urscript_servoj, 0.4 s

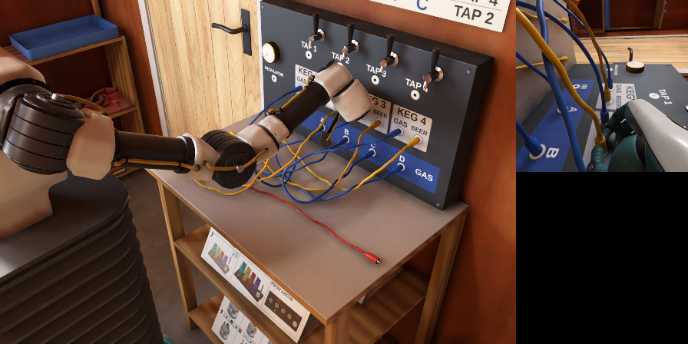R joints 60 11 54 59 -68 -111, 764 -201 158, 78 10 -62, 2 99 17, 3, tips 22 33 107, 18 57 109, 7 45 63, -10 44 56, -22 42 51. Torso joints 296. Base. Camera -162 -850 754, 56 59 -58, 71 -70 -4
servoj([1.0435, 0.1914, 0.9475, 1.0366, -1.1856, -1.9344])
rq_move(248)
set_thumb([0.022, 0.033, 0.107])
set_index([0.018, 0.057, 0.109])
set_middle([0.007, 0.045, 0.063])
set_ring([-0.010, 0.044, 0.056])
set_little([-0.022, 0.042, 0.051])
set_torso([0.296])
set_base([0.000, 0.000, 0.0000])

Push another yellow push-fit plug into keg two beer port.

servoj([0.9782, 0.1985, 1.1409, 1.0041, -1.2434, -1.8095])
rq_move(206)
set_thumb([0.018, 0.024, 0.107])
set_index([0.017, 0.068, 0.108])
set_middle([0.007, 0.045, 0.069])
set_ring([-0.010, 0.040, 0.060])
set_little([-0.022, 0.040, 0.054])
